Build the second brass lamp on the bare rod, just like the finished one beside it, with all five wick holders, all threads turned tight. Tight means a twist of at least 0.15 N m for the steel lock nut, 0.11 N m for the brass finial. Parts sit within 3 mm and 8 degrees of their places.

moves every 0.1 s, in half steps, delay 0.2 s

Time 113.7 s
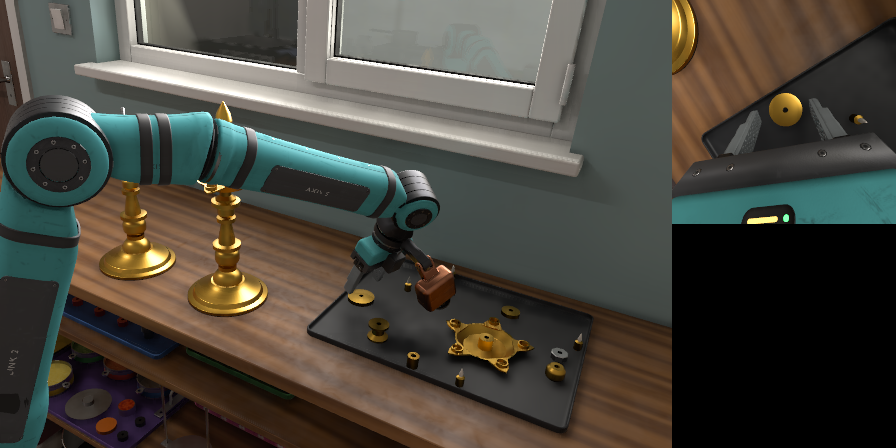C525 R522646492473591530574500567068

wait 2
R498512499
R498528499
R498542499
R498542499
R497530498
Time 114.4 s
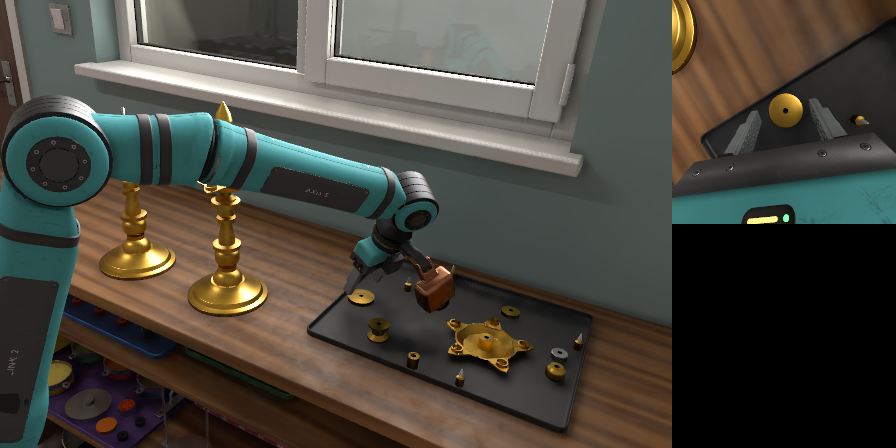C525 R522650492473591530574500567068

hold
hold
R499498497500500500460
R499496497500500500460
R499496497500500500460
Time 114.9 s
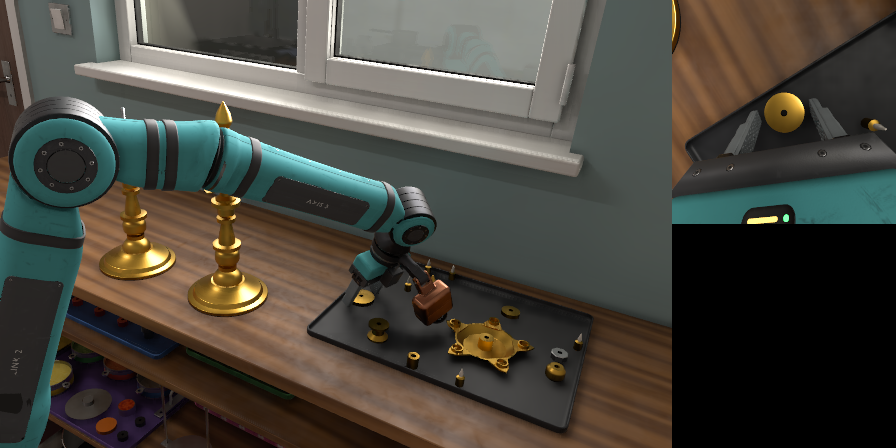C525 R522654492473591530574500567056

R498498499500500500490
R498498499500500500490
R498498499500500500490
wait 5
R498478499
R496456500
R488420505501502498500
R477394512501506498500
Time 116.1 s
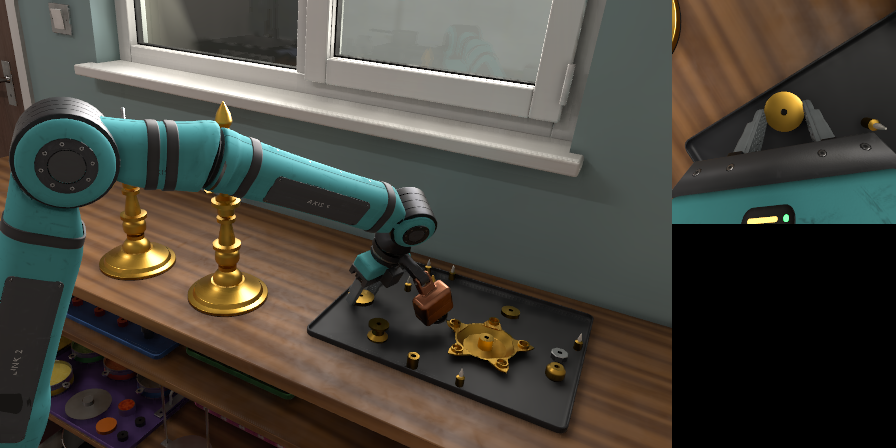C525 R522653492472591530574500567051

R462376522500508500500
R449370529500512500500
R440370535500512500500
R435372538500514500500
R431374539502516501500
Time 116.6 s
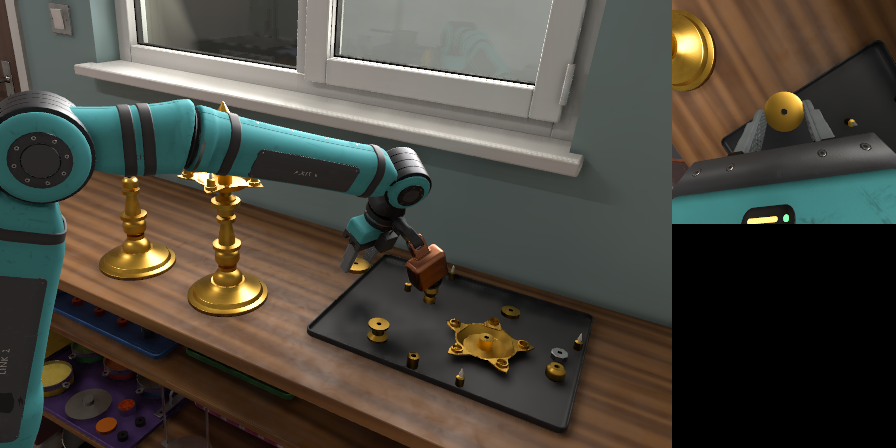C525 R515629497475592531578500563051

R428376539502516501500
R424376538502516501500
R423378535500516500500
R420380533500516500500
R418380532502516501500
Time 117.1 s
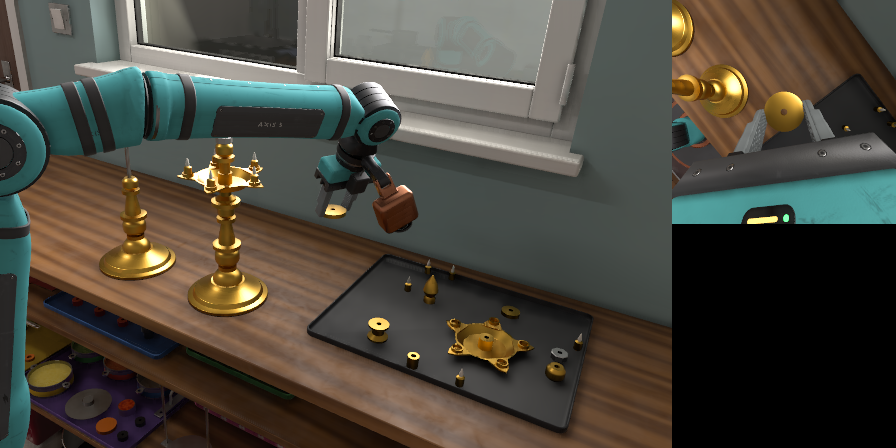C525 R502607504478592534584500554051

R414382530502516501500
R409384528502516501500
R404390522502516501500
R396398520502518501500
R390406515502518500500
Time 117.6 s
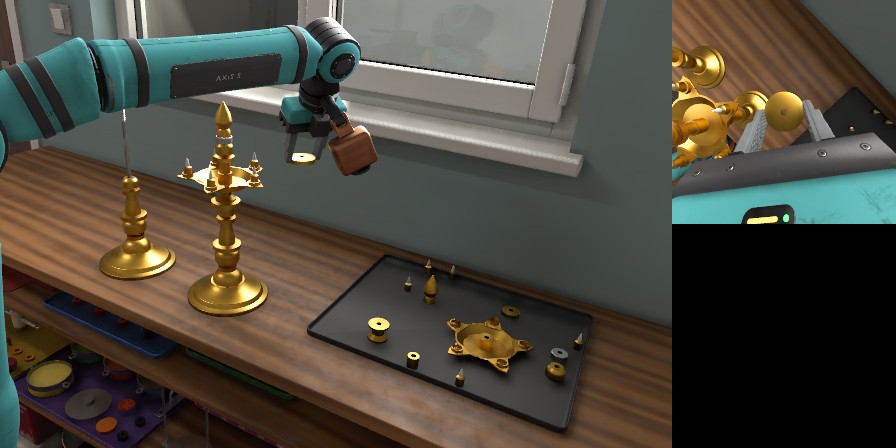C525 R485583511483592536590499544051

R381414510500518500500
R375424504500518502500
R368434502500518502500
R363446501502518502500
R361456503502518500500
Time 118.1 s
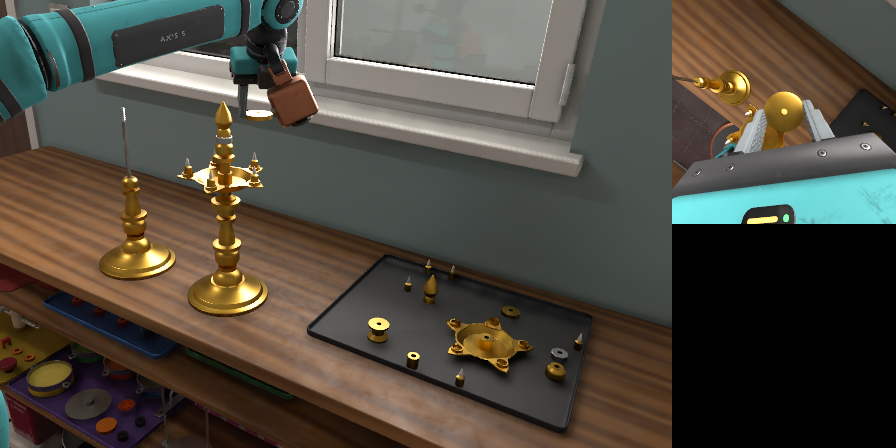C525 R462566514488592538595499532051

R359470506502518500500
R357478512500518500500
R356490516500518500500
R356500520500518502500
R359510522502518502500
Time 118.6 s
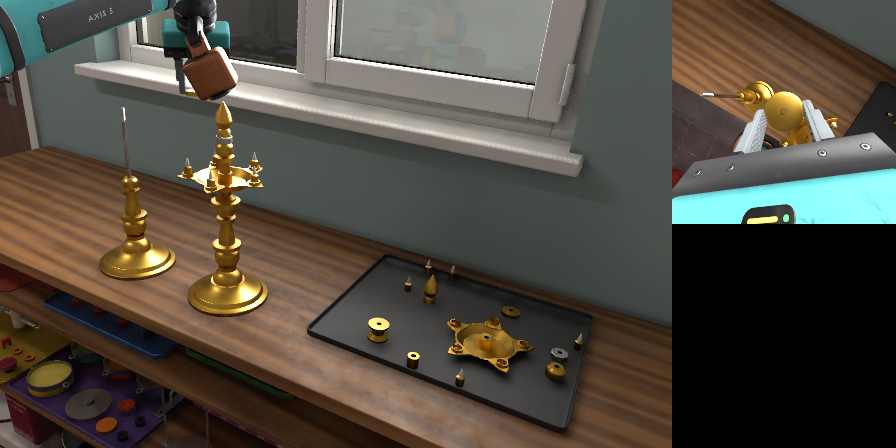C525 R431559516494592539599499517051

R361518522502516502500
R377524520502514500500
R397530517500510500500
R435536512500506502500
R466538506
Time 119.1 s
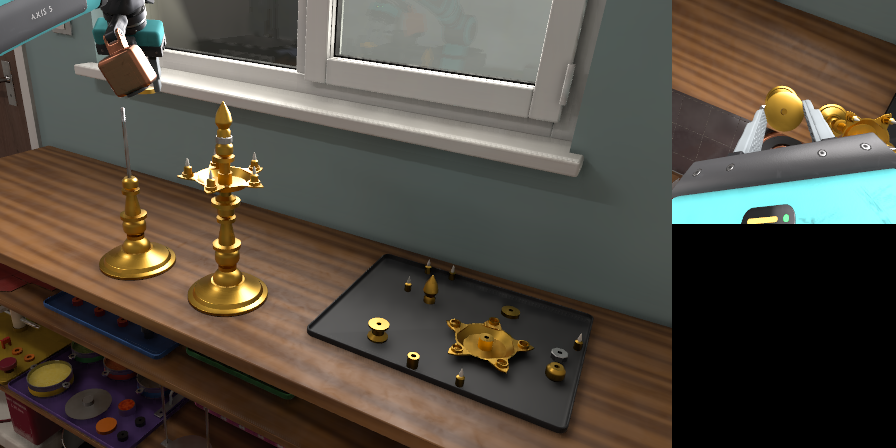C525 R407562520499591541600499506051

R490526502
R498514498
hold
hold
hold
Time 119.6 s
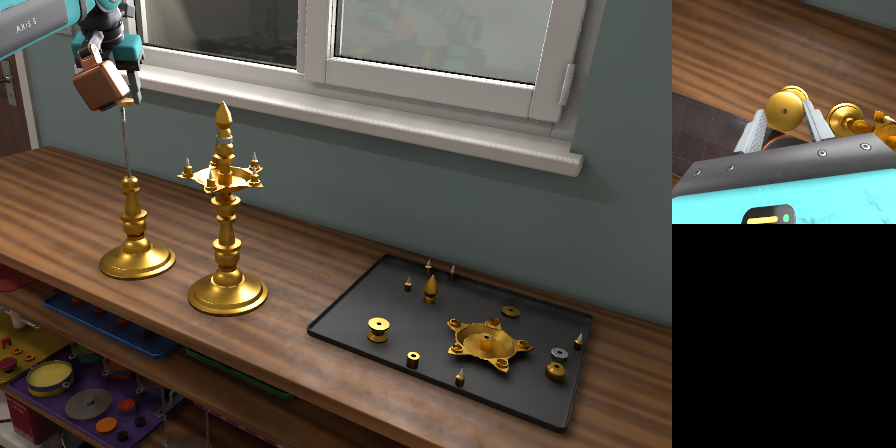C525 R401568521498591541600500504051

hold
hold
hold
R502498498
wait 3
R499498496
hold
R497498494
R497500496
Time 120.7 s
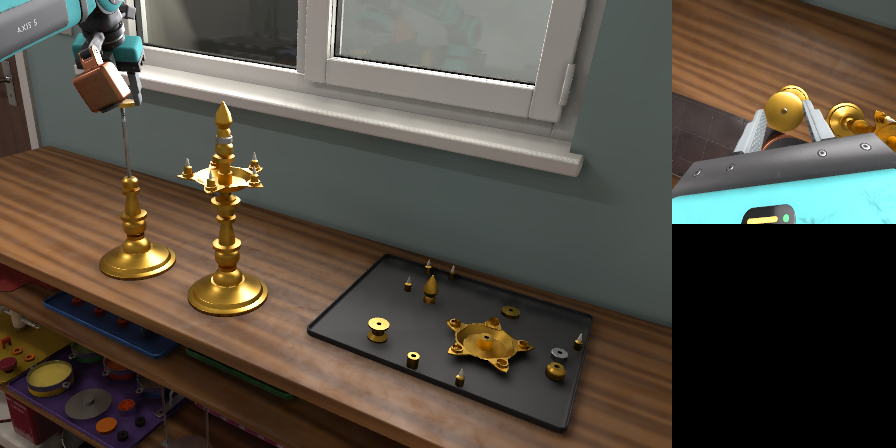C525 R401568521498591540600500504051

R499502496
R500506498
R500508498
R500510498
hold
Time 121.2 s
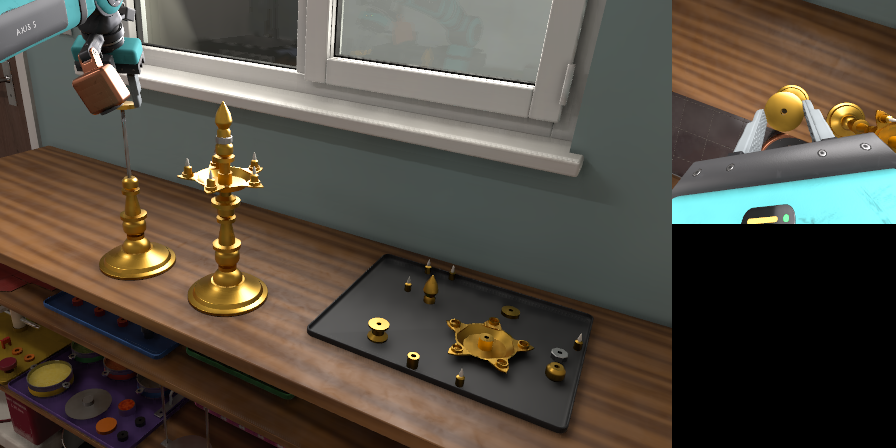C525 R401569521498591540600500504051

hold
hold
hold
R499514496
R499534496
R499568496
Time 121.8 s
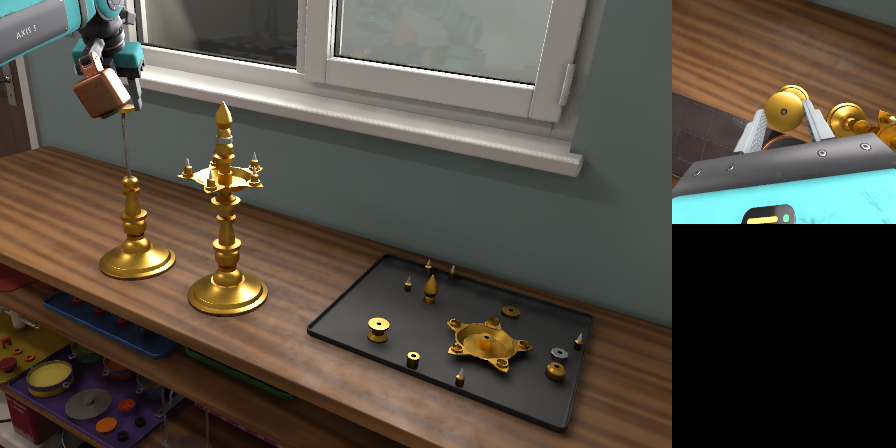C525 R401571521498591540600500504051

R500596498
R500618498500500502500
R500626498
R499616496
R499598496
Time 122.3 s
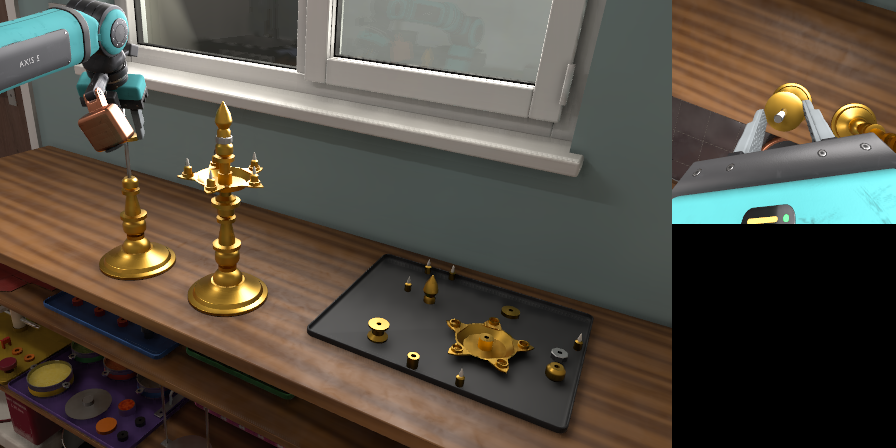C525 R401590521498591541600501504051

R499568496
R499542496
R499520496
R500506498
hold
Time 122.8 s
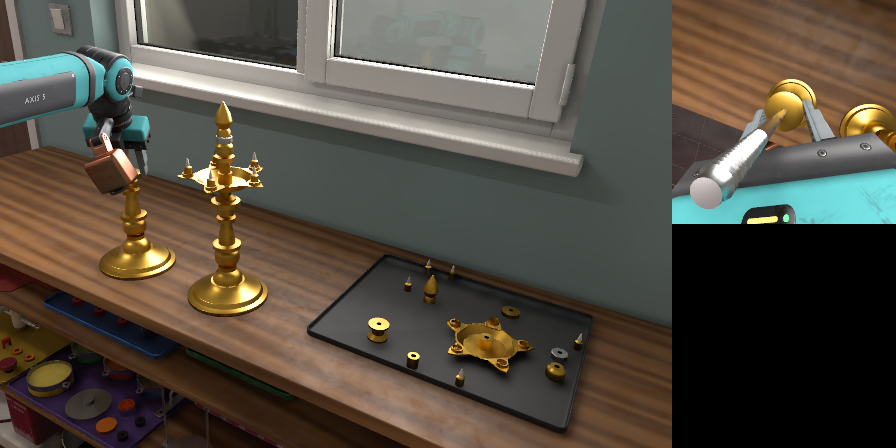C525 R401605521498591541600501504051

hold
R500498498500500500500
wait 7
R500498498500500500517
hold
hold
hold
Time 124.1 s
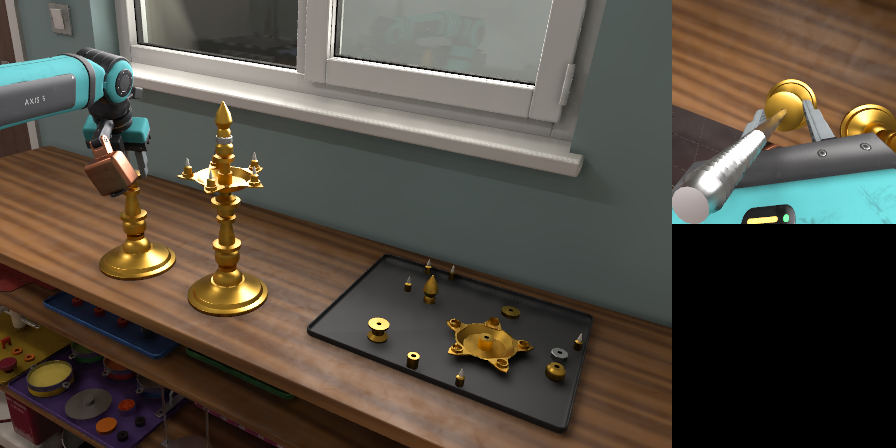C525 R401605521498591541600501504068

R502494498
R505484493
R511474484498498500500
R519468458
R528470428500500500500
R535482395502504500500
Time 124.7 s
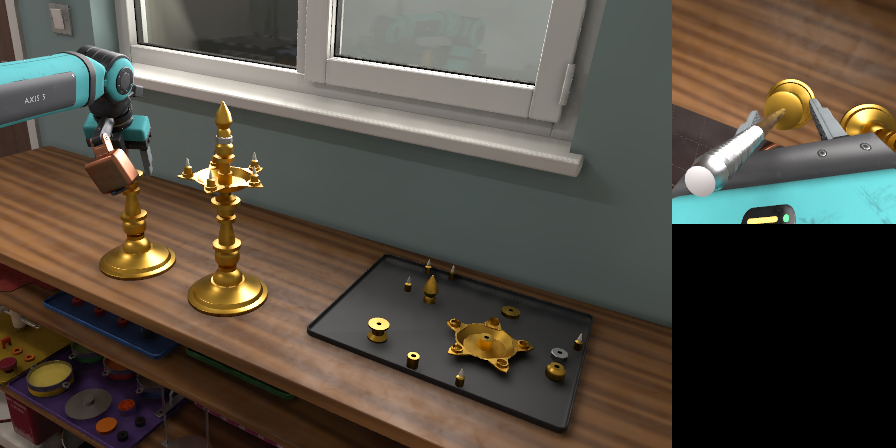C525 R402602519497591540600501505068

R542496373502506500500
R548514366502508500500
R553526366500510498500
R560534370500512498500
R566536378500512498500
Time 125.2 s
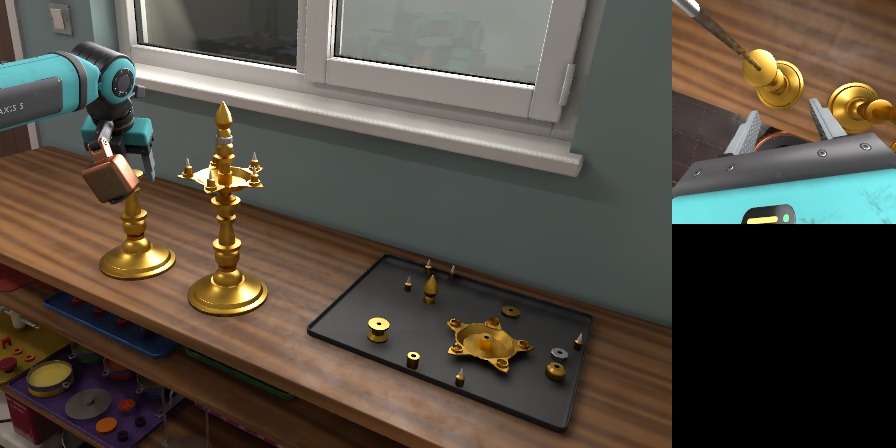C525 R410601498498591542600501502068

R576536393502510498500
R584534407500508500484
R598532423
R613528436
R625528449499502498500
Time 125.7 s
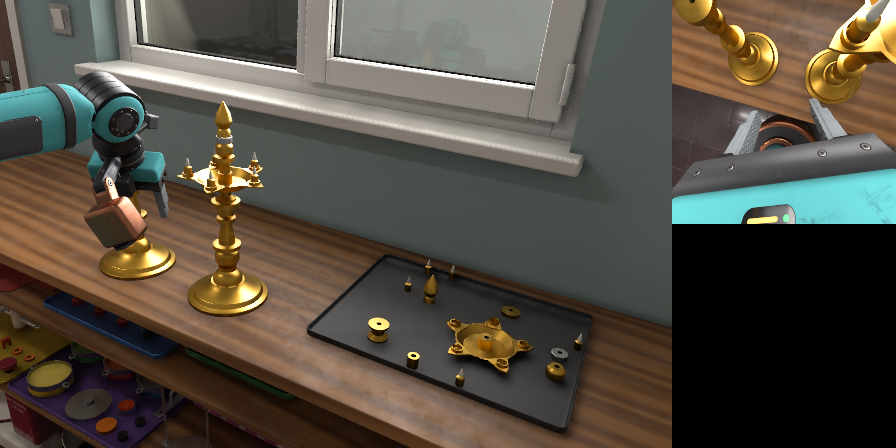C525 R426609474501590543600501495052

R636528458499500498500
R642530464
R647530469498498499500
R649532475498496499500
R650534480
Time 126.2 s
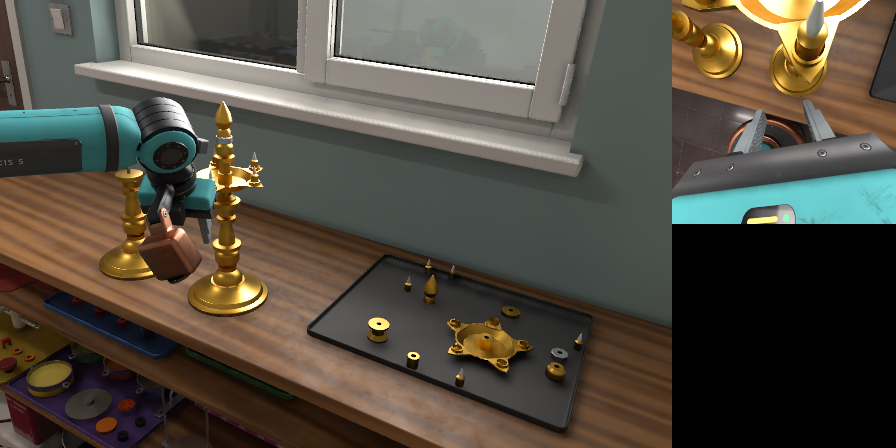C525 R452614466501590543600501496052

R649538483498496499500
R647538487
R646538490498496499500
R646538492498496499500
R646540492498496499500
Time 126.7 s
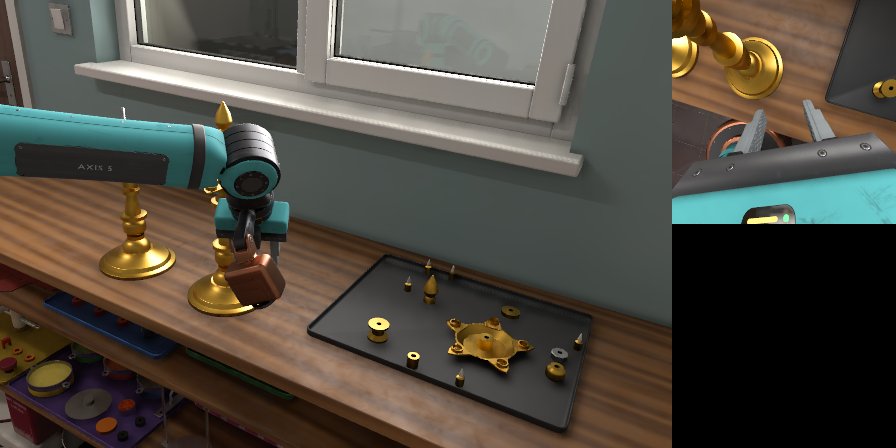C525 R479621463500591542600501499052

R644540494498496498500
R644542496
R642542497500496498500
R634546498
R615550496500498498500
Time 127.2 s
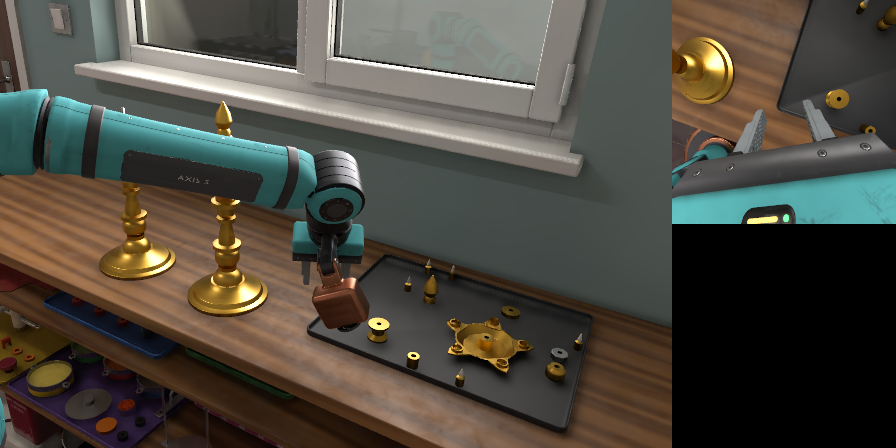C525 R512630462499591541600501502052

R585554496500498498500
R548552497
R520542498500500498500
R504524499
R500510498
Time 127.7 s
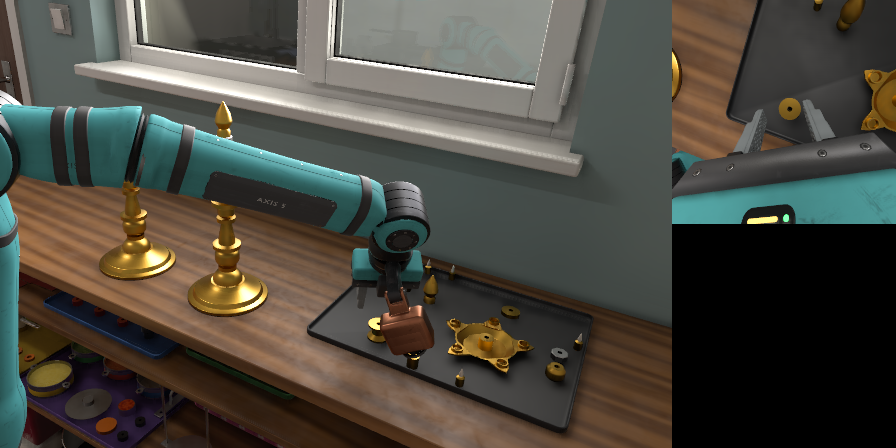C525 R528640461498591541600500504052

hold
hold
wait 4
R496496501
hold
hold
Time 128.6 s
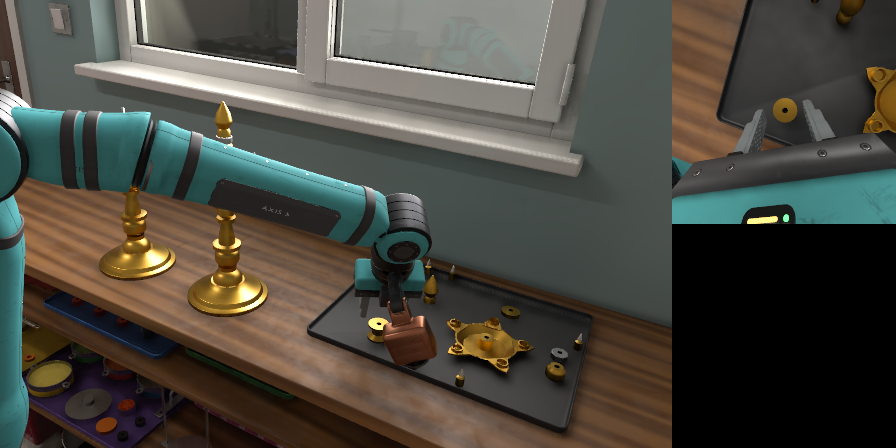C525 R529642461499591541600500504052

R498498498
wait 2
R498512498
R498528498
R498542498
R500544498
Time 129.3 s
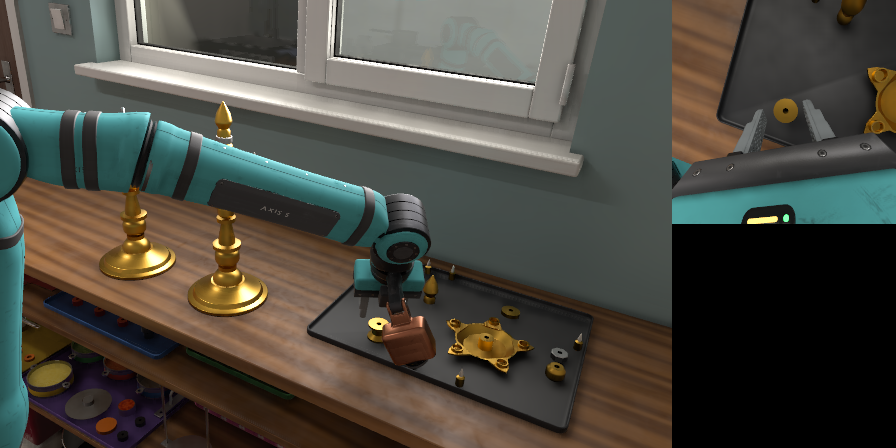C525 R528644461499591541600500504052

R500530498
hold
R498502498
R498498498500500500460
R498496498500500500460
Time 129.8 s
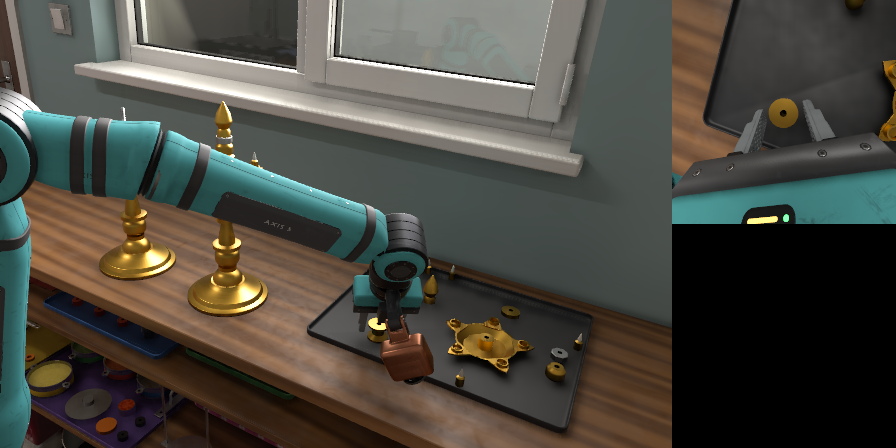C525 R529650461499591541600500504052

R498496498500500500460
R498496498500500500490
R498496498500500500490
R498496498500500500490
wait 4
R498478498
R496458501
R489426508
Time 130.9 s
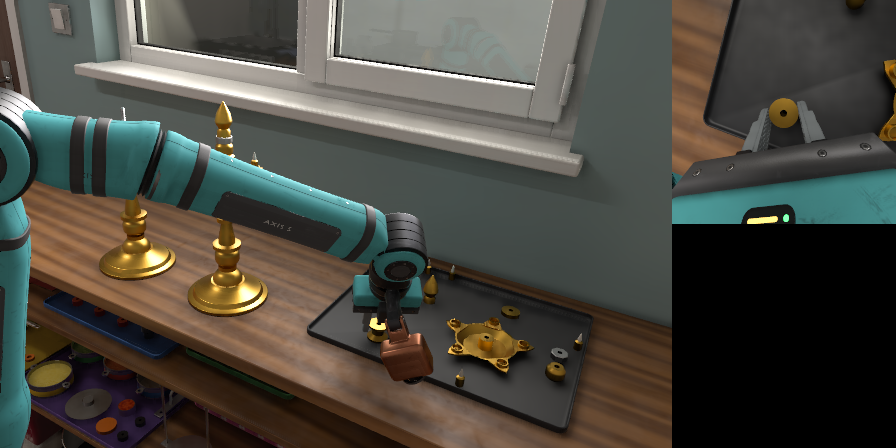C525 R529649461498591540600500504037

R479402518
R463386533
R447380546500498500500
R437382558
R432386563
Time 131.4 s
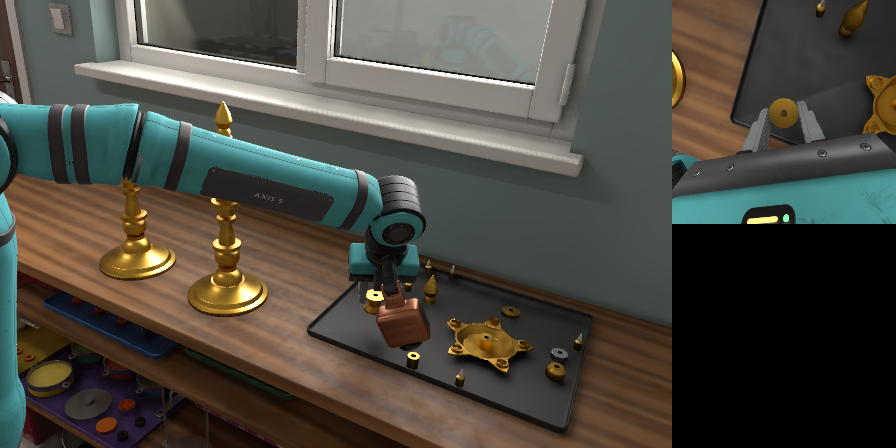C525 R524632466499592540600500504037

R430388565502498500500
R428390565
R428388565
R426390567
R426390567
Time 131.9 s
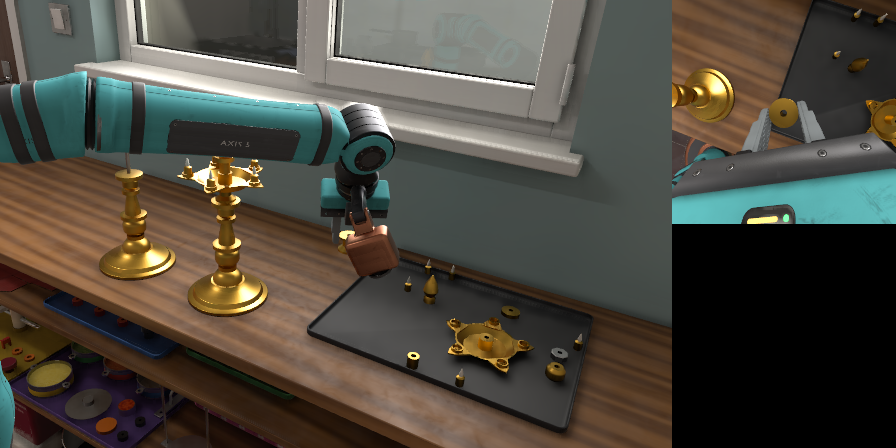C525 R509607481499592540600499505037

R424392567
R424394567502498502500
R422394568
R418396566
R411400563
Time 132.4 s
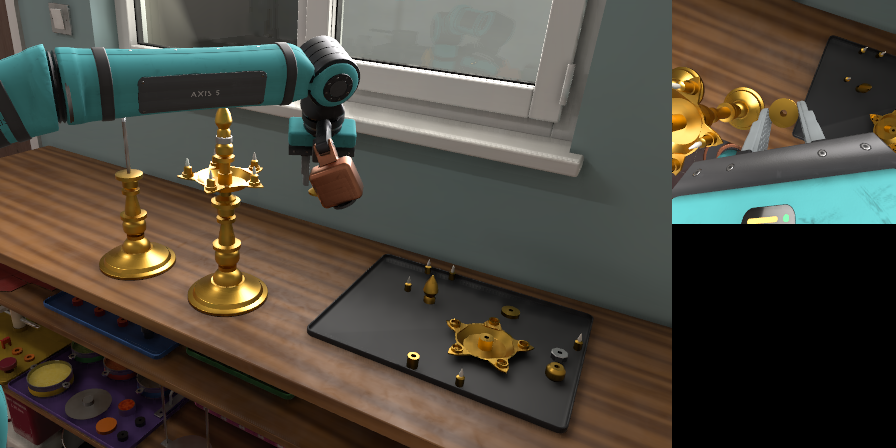C525 R495588493498592540600500505037

R402408560
R396416557
R387426555
R378436548
R369448544500500500500
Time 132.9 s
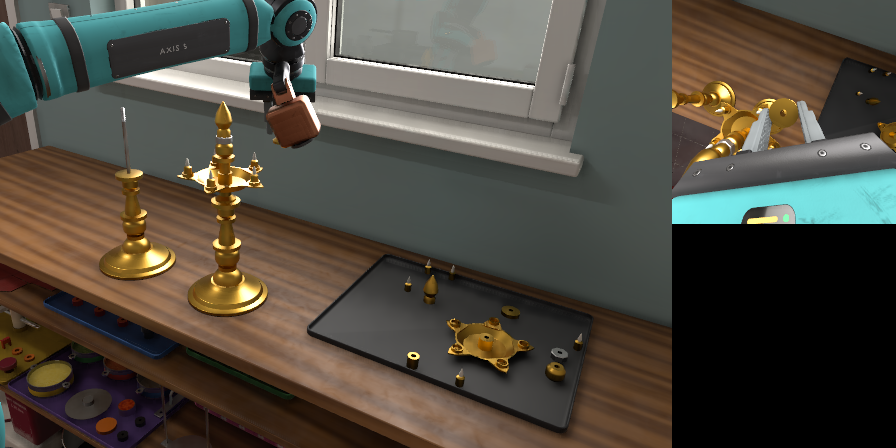C525 R476570506498592540600500505037

R364458538
R362464535
R359470529
R358476525502500502500
R356480524
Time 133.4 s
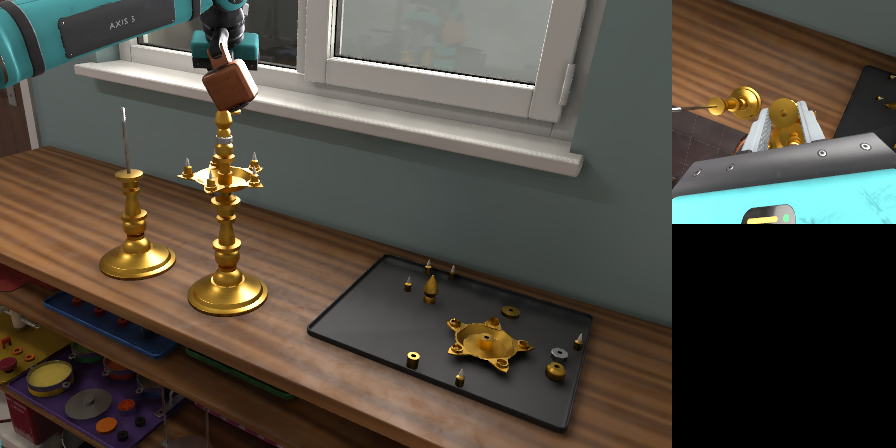C525 R449562514499592540600499505037

R355484520
R355488519
R355494517
R358498514500500500500
R374506514
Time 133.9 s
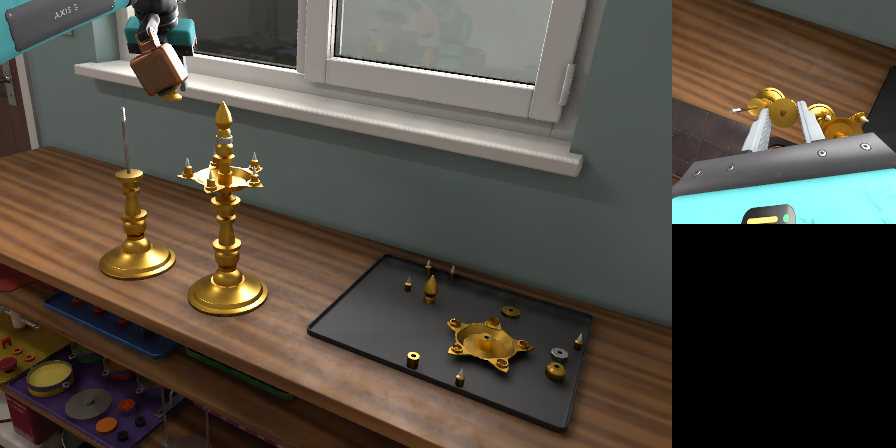C525 R420559519499591540600499504037

R398514510
R434524506
R466530502
R487524498
hold
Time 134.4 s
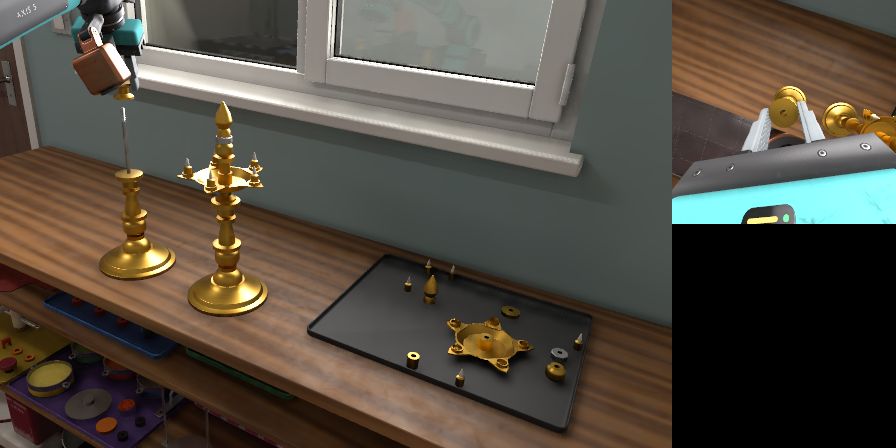C525 R401563521499592540600499504037

hold
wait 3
R502498498
hold
R502498498
hold
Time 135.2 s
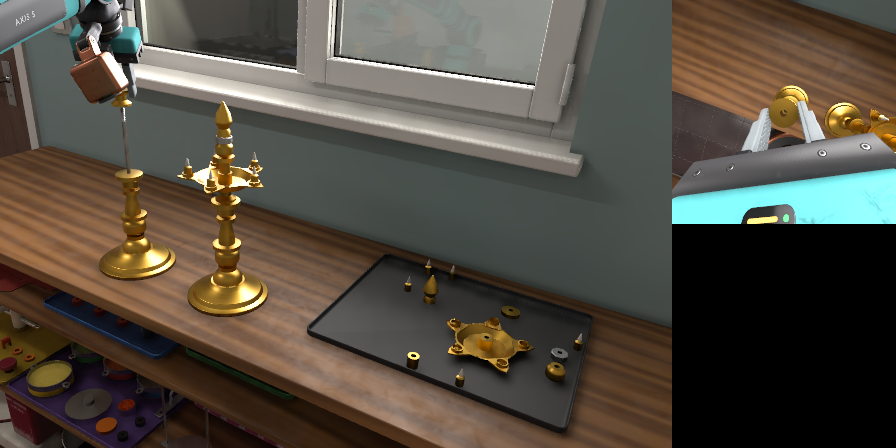C525 R401565521499592540600499504037

hold
R500498498
R499500496
R499504496
R499508496
R500510498
R500510498
hold
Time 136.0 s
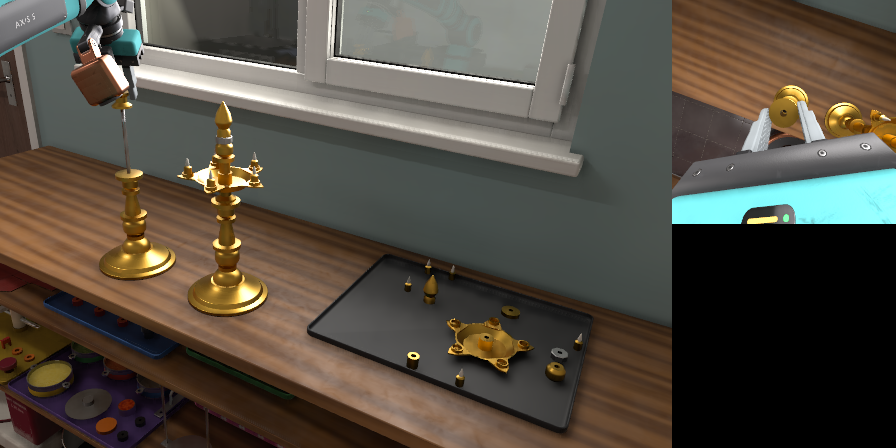C525 R401566521499592540600499504037

hold
hold
R500514498500500502500
R500532498
R500564498
R500590498500500502500
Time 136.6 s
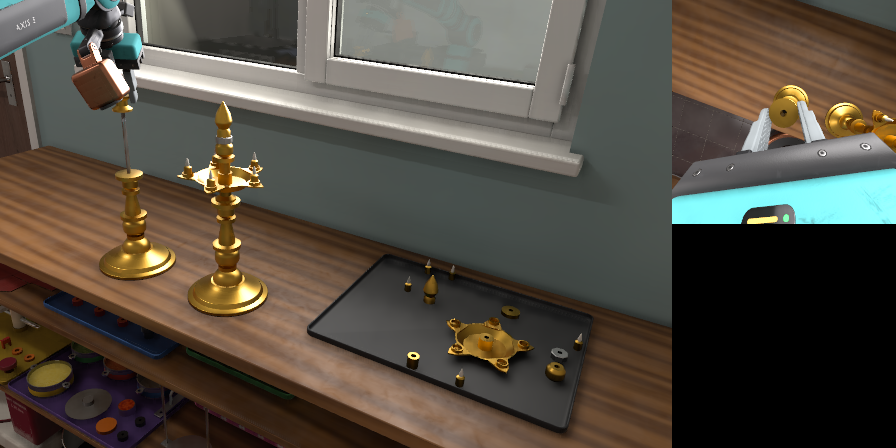C525 R401569521498592540600500504037

R499612496
R499620496
R501608496
R499588496
R499560496
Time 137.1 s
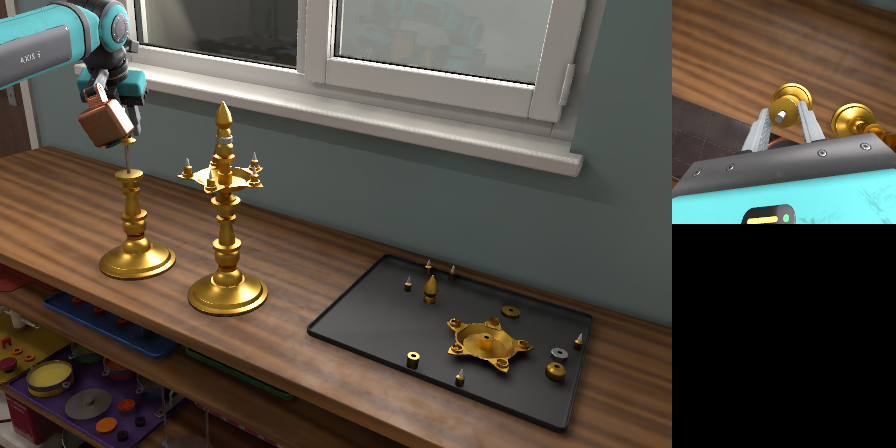C525 R401588521497591541600501504037

R499538496
R500518498
hold
hold
hold
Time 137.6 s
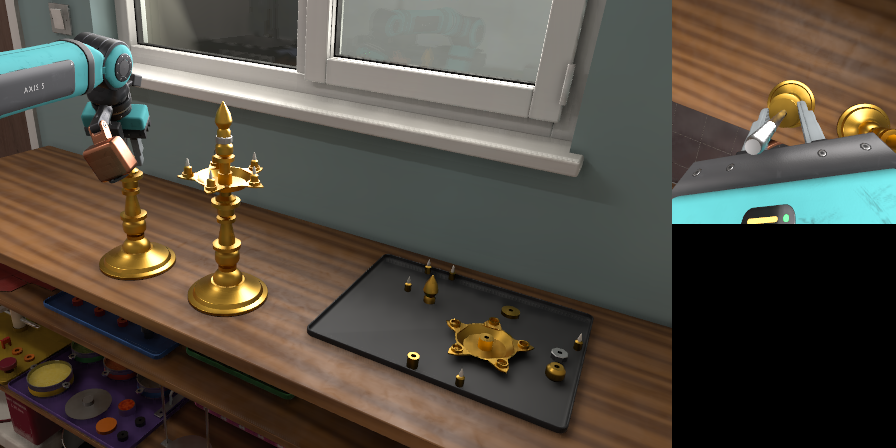C525 R401599521498591540600501504037

R500498498500500500515
hold
hold
hold
R502490498
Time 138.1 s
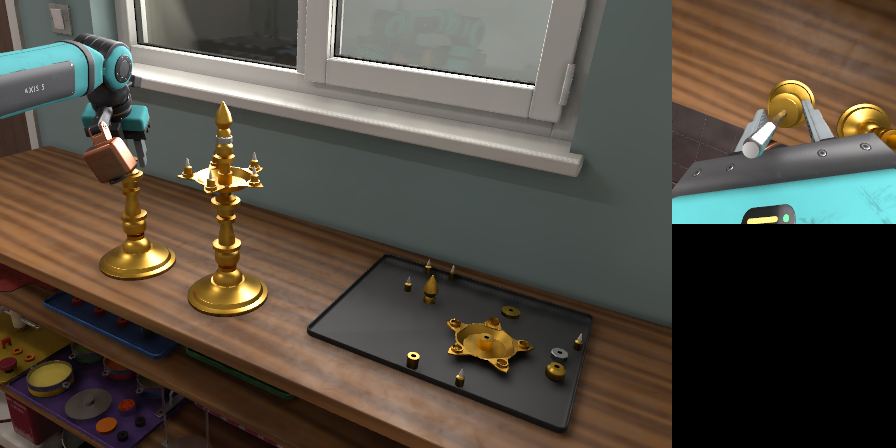C525 R401599521498592540600501504052

R503474495
R509462482
R520460460
R531460434
R543456409
R555450397500498500500
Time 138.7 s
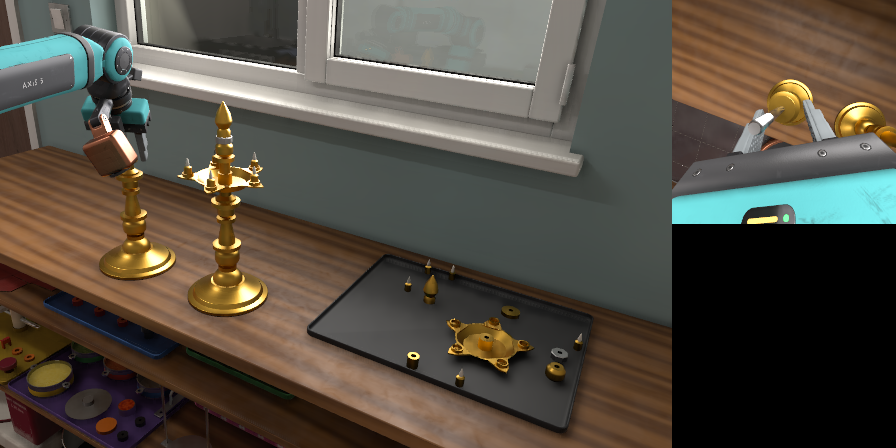C525 R403594518498592540600501504052

R572444396500498500500
R585438400500498500500
R594434408
R601438411500498500500
R608446416
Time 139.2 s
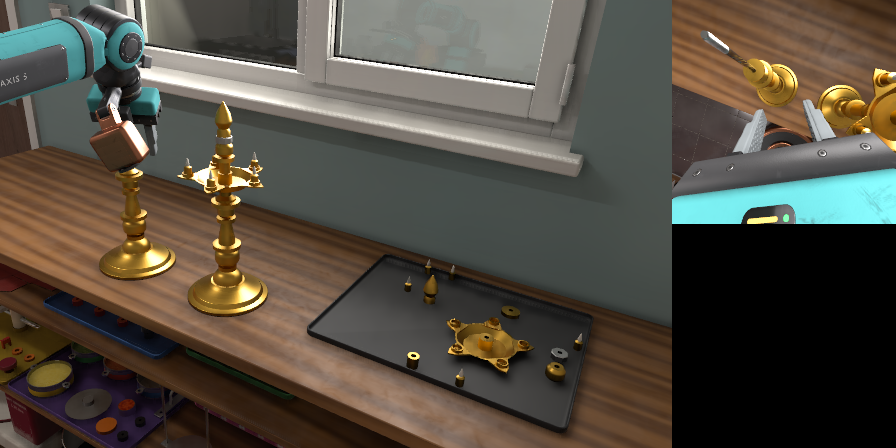C525 R416584498496591541600501506052

R617460419498498498500
R624472425498498498500
R629486430
R634500436500498498500
R638514445500498498488
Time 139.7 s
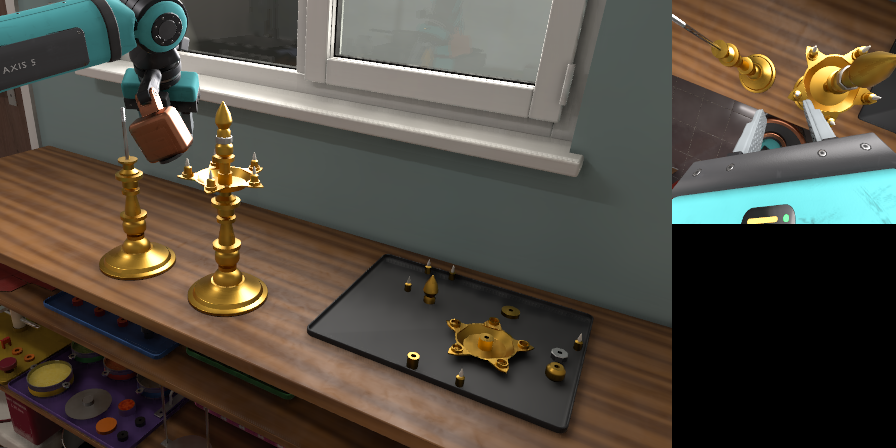C525 R438574482496591541600501508052

R638524449
R639534455
R638540458
R638546462498498498500
R637552465
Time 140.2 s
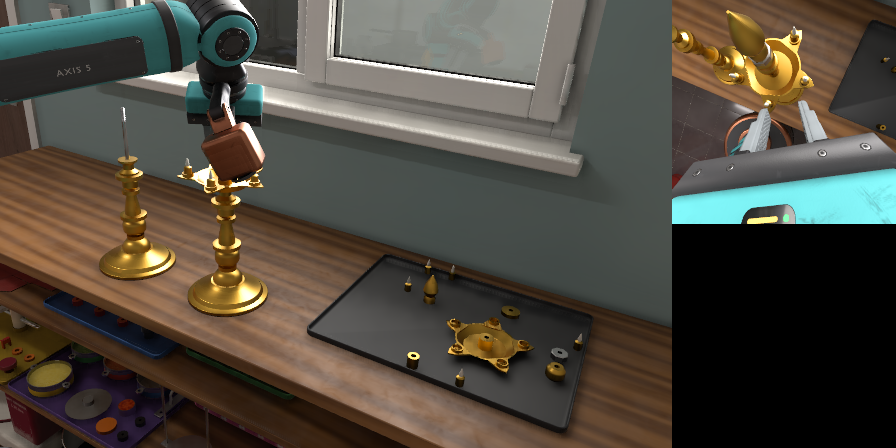C525 R466578472495591541600501509040

R635556469
R634560473
R632564477
R631568482
R629572484
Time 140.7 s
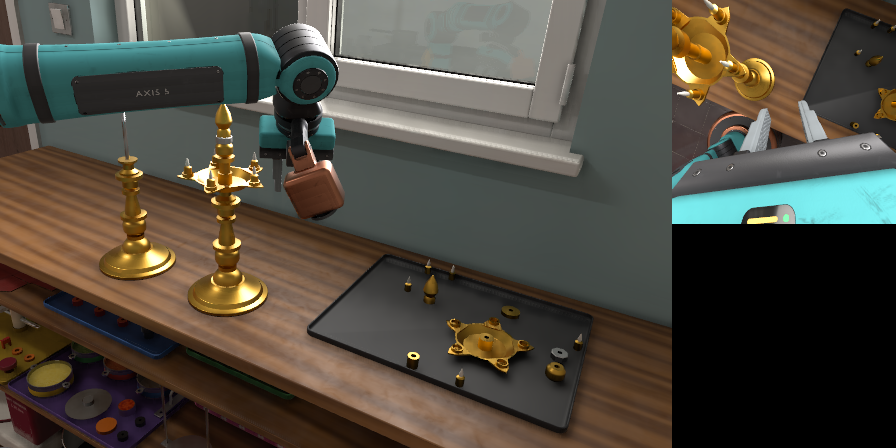C525 R493589465495591540599501510040

R627572484
R625572484
R625572486
R625572486
R625574486
